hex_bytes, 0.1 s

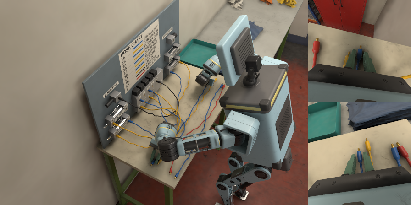R 335 1473 1612, 39 65 66, 86 0 -51, 21. L -83 1474 934, -40 64 -65, -85 0 52, 22. Base. Camera 1489, -4 72 69, 100 6 0

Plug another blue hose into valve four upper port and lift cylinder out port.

8027FB804800800800FFF800800800800800800FFB800800800
